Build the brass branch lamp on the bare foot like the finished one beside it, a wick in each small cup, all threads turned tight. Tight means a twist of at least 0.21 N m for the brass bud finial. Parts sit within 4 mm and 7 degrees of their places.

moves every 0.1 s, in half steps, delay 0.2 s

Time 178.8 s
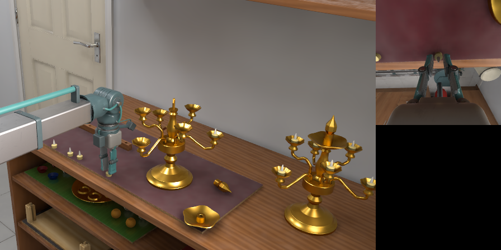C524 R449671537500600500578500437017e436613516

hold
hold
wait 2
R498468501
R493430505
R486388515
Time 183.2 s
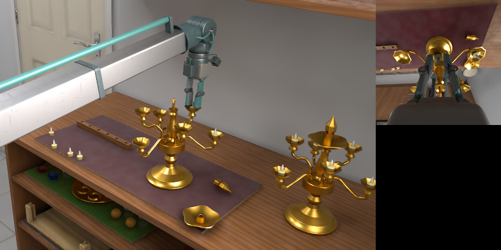C524 R512618558497600497577500436022e498566541

R487448502
R462440505
R433456505
R399490509
R376518511502500499500
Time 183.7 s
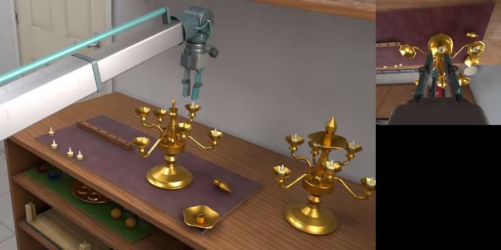C524 R504609559497600497577500436022e492558542

R364542512
R365556509
R368568507502500499500
R370574506
R373576506502498499500
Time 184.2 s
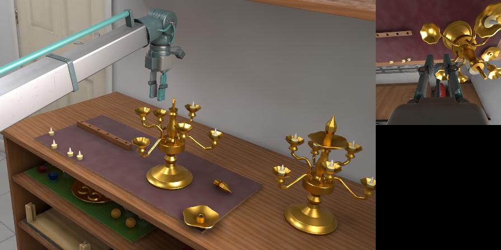C524 R478618561498600498577500436022e465566542

R374578505
R376584504
R377584503502500499500
R379588502
R381588500
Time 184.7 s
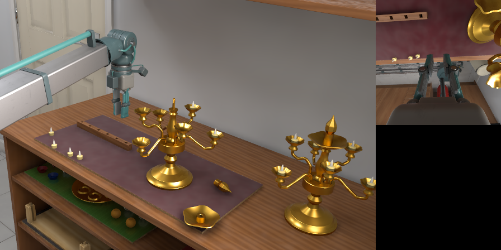C524 R449637562500600499577500437022e438583541

R384592498503498500500
R390592496
R412582496
R437566497500500500500
R467540498
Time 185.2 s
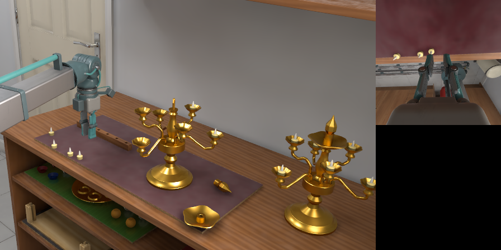C524 R424657562500600500578500437022e415601538

hold
R497504500
hold
hold
R500526500
R500550500
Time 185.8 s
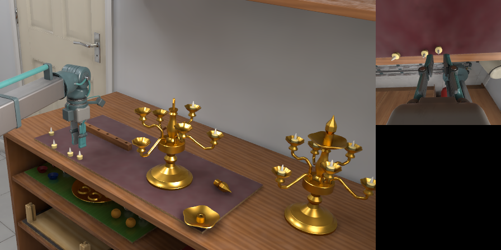C524 R420662562500600500578500437022e411605538

R500554500
R500540500
hold
hold
R500502500
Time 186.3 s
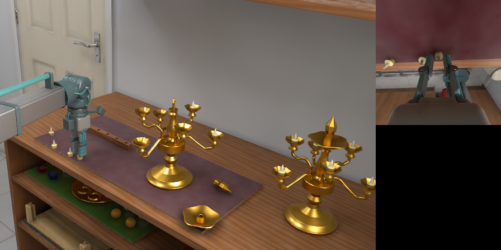C524 R420671561500600500578500437022e411613538

R500500500500500500485
hold
hold
hold
hold
hold
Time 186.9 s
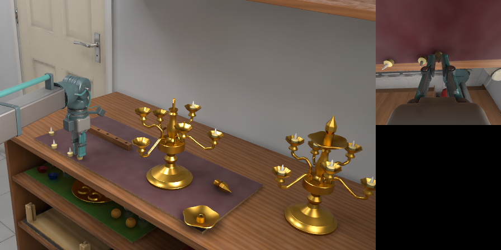C524 R420671561500600500578500437006e411613538

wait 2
R502468499
R506430498
R516388491
R530366484
R549358476501500502500
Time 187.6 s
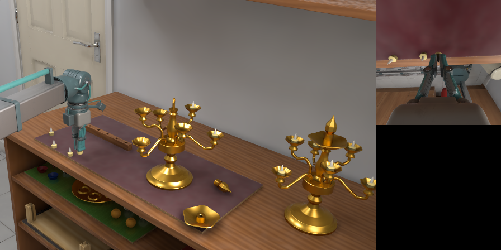C524 R421660561500600500578500437006e412604538

R565362467
R581372458503500500500
R593382452
R604394447
R614404443
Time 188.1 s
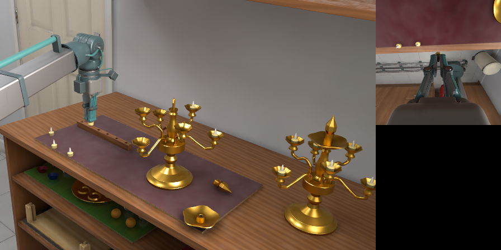C524 R435630553500600502578501437006e425578530

R621418440501500502500
R626428436
R630440434
R633450432
R637460431502500499500
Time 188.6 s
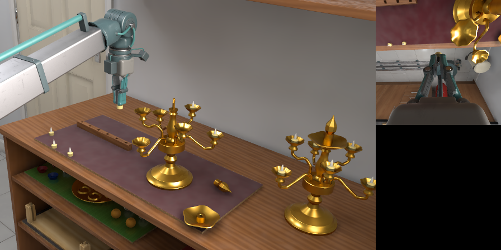C524 R465610538499600503578503437006e450561518

R639470430
R640486429
R636498432500500500500
R615512441
R588520455
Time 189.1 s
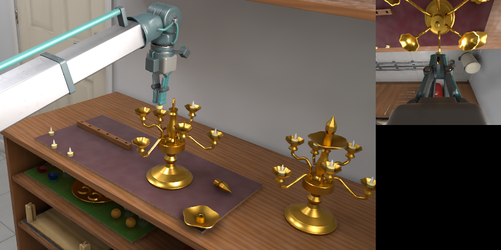C524 R494606524498600504578503437006e478556504

R550518474
hold
R503502498
hold
hold
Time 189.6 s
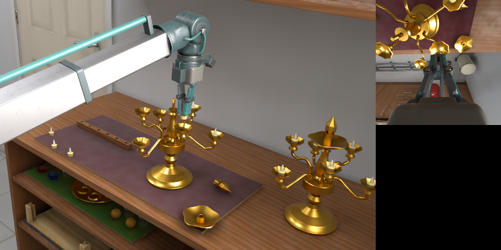C524 R505609518498600504578504437006e489558499

R502518499
R502534496
R502542496
R502536499
R500528500
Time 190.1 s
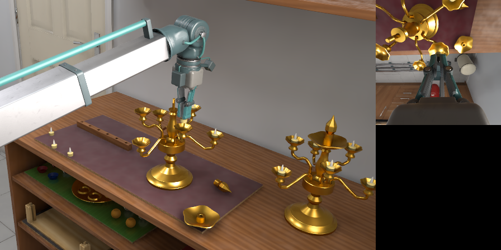C524 R506613517499600503578503437006e489562499

R500524503
R500516500
R500508500
hold
hold
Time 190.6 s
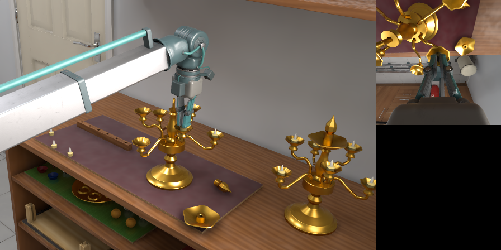C524 R506618517499600504578503437006e488567499

R500502500500500500516
hold
hold
hold
hold
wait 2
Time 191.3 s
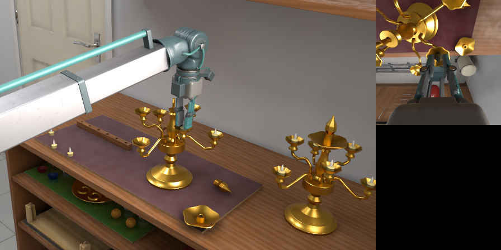C524 R506618517499600504578503437022e488567499

hold
R496468501
R490438502
R469420507
R441428514
R406460526
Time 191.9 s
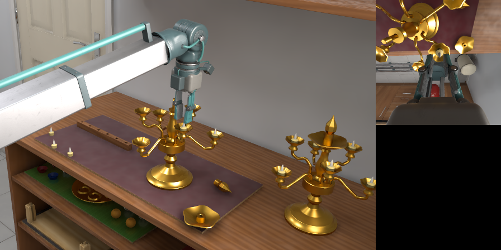C524 R504610518499600504578503437022e487559499

R381492539
R370526547
R369546553497500500500
R372560558
R376568560
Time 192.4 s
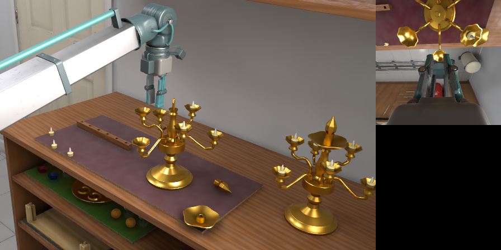C524 R479608526499600503578503437022e464558506

R379572560
R381576561
R385580563500500500500
R388582563
R389584565497500500500
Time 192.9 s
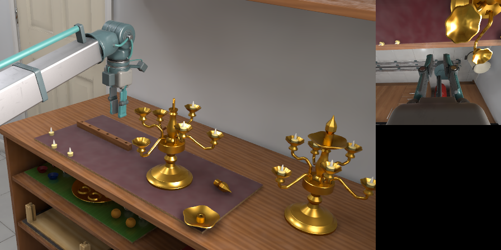C524 R451625540500600502578502437022e439573518

R391586564
R392588566
R395592566
R398592567
R404592565500500500500
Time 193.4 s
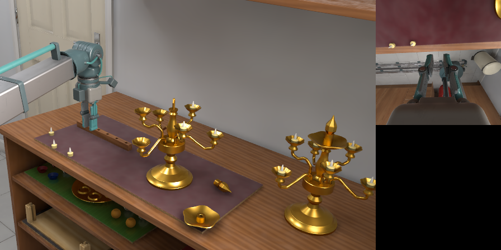C524 R427645555500600500578500437022e417590532

R422580552
R444564539
R470538521
R487518509
hold
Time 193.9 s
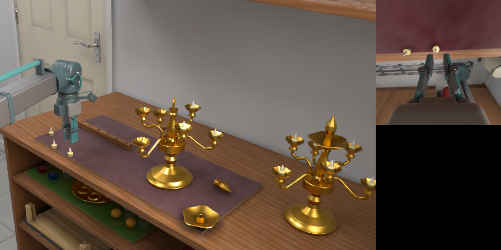C524 R411661566500600500578500437022e403605542

hold
hold
R500526497
R500548497
R500554497
R500538500
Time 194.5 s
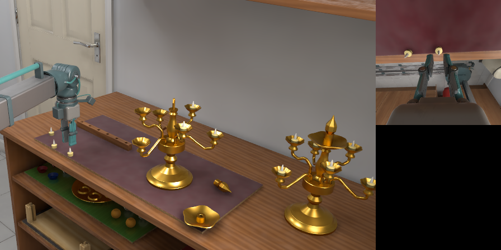C524 R410667566500600500578500437022e403609542

R500520500
hold
hold
R500500500500500500485
hold
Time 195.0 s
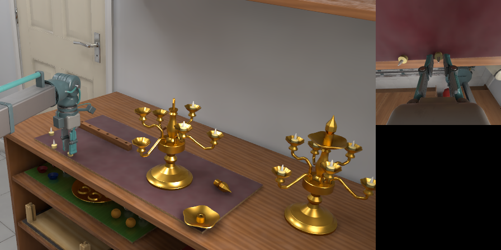C524 R410671566500600500578500437022e403613542

hold
hold
hold
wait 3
R507470495
R517440486
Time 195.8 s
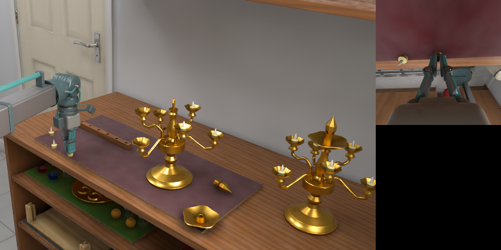C524 R410671566500600500578500437006e403613542

R544410465
R569400445
R590400430502500499500
R600408423
R604416418
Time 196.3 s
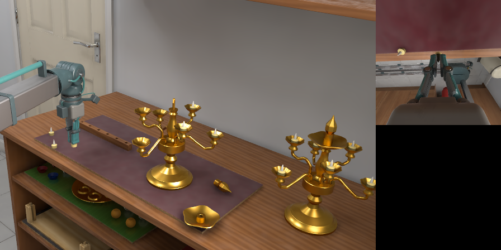C524 R421653557500600501578500437006e412597534

R606422418500500497500
R609426414
R610430413500502497500
R612432412502502499500
R612436412502500499500
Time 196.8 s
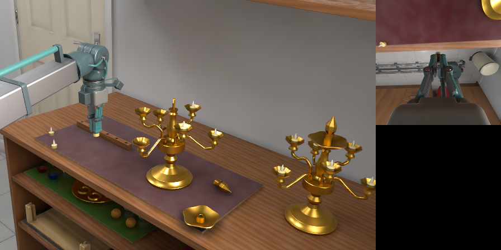C524 R445635538501600502577500437006e432582516

R613438411502500499500
R612446412500500497500
R598458424
R577474439
R546488465
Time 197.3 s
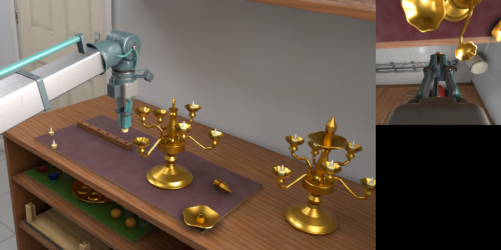C524 R470622519502600503577500437006e453570498

hold
hold
hold
hold
hold
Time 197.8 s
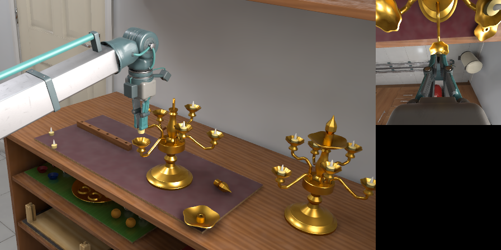C524 R476620514503600503577500437006e458569494

R500518497
R502536496
R502542496
R502536499
R500530500
R500526500
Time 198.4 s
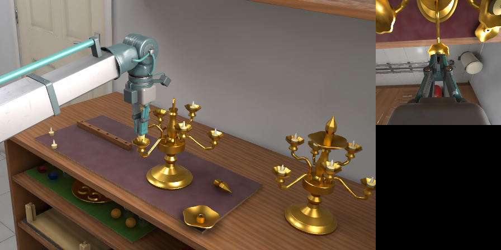C524 R476626514503600503577500437006e459575494

hold
R500508500
hold
hold
hold
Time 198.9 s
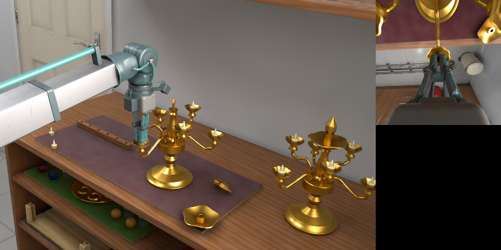C524 R476630514503600503577500437006e458578494

hold
hold
R500502500
hold
hold
R501502502500500500516
hold
hold
R500502500
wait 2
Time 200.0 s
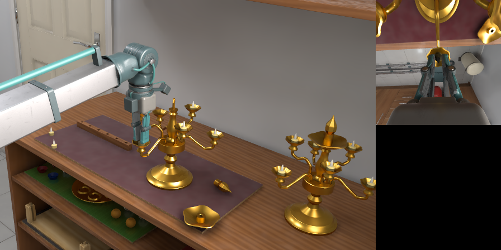C524 R476630514503600503577500437022e459578494

hold
hold
R498472501
R492446506
R473436521500498500500
R450448540500496500500
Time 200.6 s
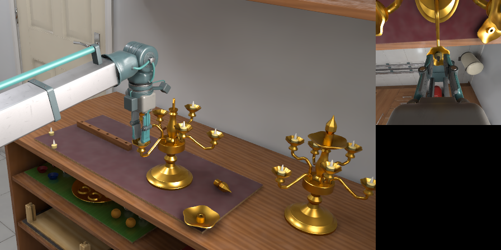C524 R476626514503600503577500436022e458574494

R420482563500494500500
R399510578500492500500
R385536587498490501500
R382550590498488501500
R383558591498488501500
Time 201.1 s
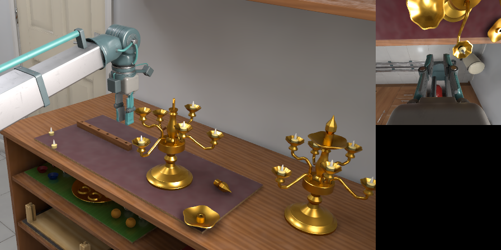C524 R458623528503600503580499440022e443571506

R384564589500488503500
R385564587500488503500
R387566586500488503500
R388566588498488501500
R388568588498488501500
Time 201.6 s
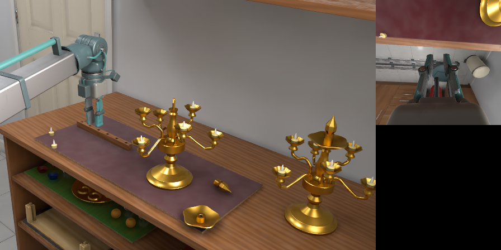C524 R432637548501600501586500448022e421583525

R387568586498488501500
R387568586500488503500
R387566586501490502500
R392568583501490502500
R409562569
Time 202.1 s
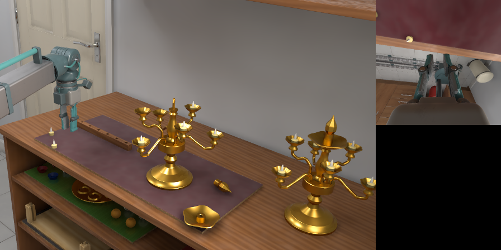C524 R407652568500600500590500456022e400597544

R433552551
R462532529
hold
hold
hold
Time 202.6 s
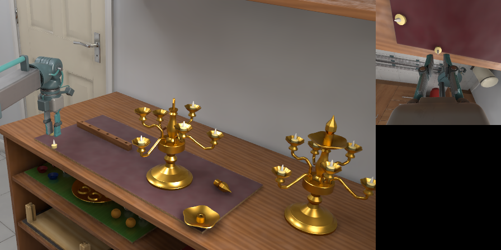C524 R393662579500600500591500459022e388606554

hold
hold
hold
R503498500
hold
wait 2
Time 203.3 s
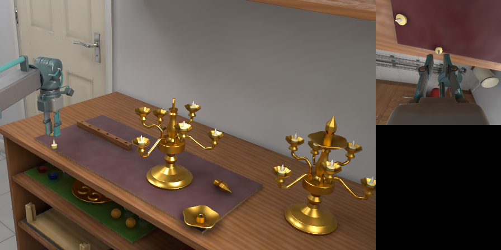C524 R393662579500600501591500459022e388605554

R499526498
R499550498
R499554498
R500540500
hold
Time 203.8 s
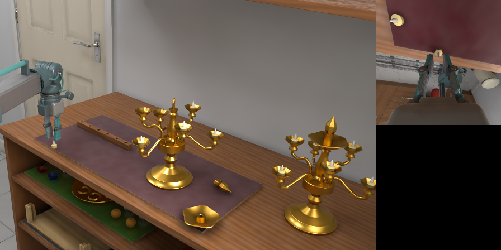C524 R393668578500600501591500459022e388611554

hold
R500502500
R500500500498498501485
hold
R500500500500500500500
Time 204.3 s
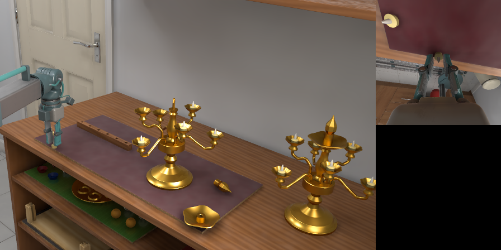C524 R393671578500600500591500459019e388613554

hold
hold
hold
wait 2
R507474500
R522446500
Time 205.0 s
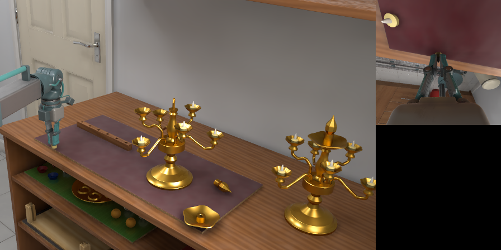C524 R393671578500600500591500459006e388613554

R554422497
R585414492497500500500
R611414491
R625420491
R630426490
